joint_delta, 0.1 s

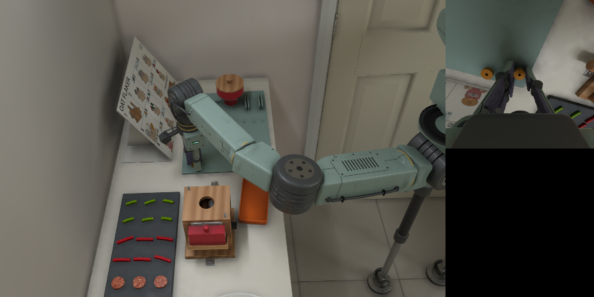R joints -14 100 90 79 80 91 -74, 764 -258 780, 0 0 -100, -17 99 0, 20. Torso joints 530. Camera 781 599 1728, -8 -68 -73, -98 17 -5

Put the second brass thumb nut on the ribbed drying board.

R500500500500500500500516
